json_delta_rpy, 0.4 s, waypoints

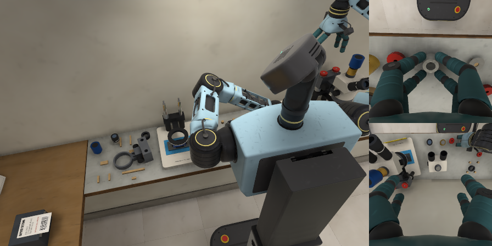R 381 -305 1290, 0 0 -100, 0 100 0, 101, tips 18 -59 131, 19 59 131, -19 59 131, -19 -59 131. L 295 -104 877, 0 0 -100, -1 100 0, 13, tips 19 15 131, 19 -15 131, -19 -15 131, -19 15 131. Base. Camera -395 339 1875, 68 -7 -73, -19 -98 -8

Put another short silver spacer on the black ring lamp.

{"right": {"position": {"x": 0.0, "y": -0.1, "z": 0.0}, "thumb": {"thumb_x": 0.0, "thumb_y": -0.6, "thumb_z": 0.0}, "index": {"index_x": 0.0, "index_y": -0.2, "index_z": -0.1}, "middle": {"middle_x": 0.0, "middle_y": 0.0, "middle_z": -0.3}, "ring": {"ring_x": 0.0, "ring_y": 0.0, "ring_z": 0.7}}, "left": {"position": {"x": 0.0, "y": -0.2, "z": 0.0}, "grip": 0.00, "thumb": {"thumb_x": 0.0, "thumb_y": -8.6, "thumb_z": 0.0}, "index": {"index_x": 0.0, "index_y": 8.5, "index_z": 0.0}, "middle": {"middle_x": 0.0, "middle_y": 6.8, "middle_z": 0.0}, "ring": {"ring_x": 0.0, "ring_y": -8.5, "ring_z": 0.0}}, "base": {"forward": 0.1, "left": 0.2, "turn_left": 0.0}}
